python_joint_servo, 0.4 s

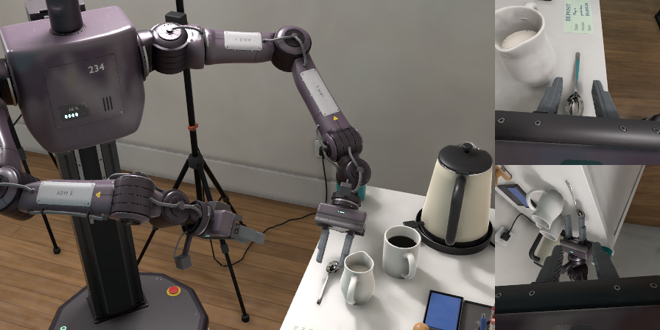R joints 67 -1 -56 58 -65 -4 6, 560 217 979, 2 78 -63, -80 -36 -48, 40. L joints 69 77 -101 79 -13 35 -118, 567 406 846, 56 -59 -58, -72 -69 0, 40. Torso joints 704. Camera 1519 -176 1873, -76 31 -57, 41 91 -4
right.servo_j([1.176, -0.015, -0.979, 1.019, -1.131, -0.062, 0.106])
right.gripper.move(0.040)
left.servo_j([1.206, 1.349, -1.754, 1.376, -0.229, 0.613, -2.064])
left.gripper.move(0.040)
torso.move(0.704)

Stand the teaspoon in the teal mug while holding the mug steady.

right.servo_j([1.176, -0.015, -0.979, 1.022, -1.131, -0.063, 0.108])
left.servo_j([1.220, 1.267, -1.767, 1.332, -0.300, 0.541, -2.079])
left.gripper.move(0.031)
